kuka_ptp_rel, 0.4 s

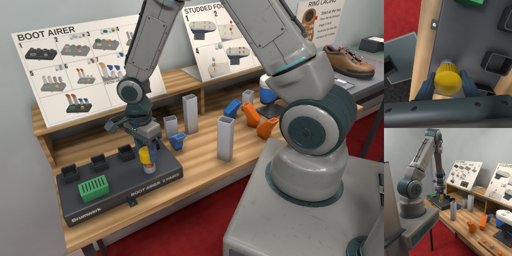R joints 13 34 19 120 -21 29 -56, 500 40 110, 0 0 -100, 98 -22 0, 46. Torso joints 577. Base. Camera 80 495 603, 41 -72 -56, -88 -46 -5

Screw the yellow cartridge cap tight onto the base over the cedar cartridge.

PTP_REL {A1 -0.73, A2 1.39, A3 -0.70, A4 -0.51, A5 -0.61, A6 -0.34, A7 0.59}
GRIP(33.1)
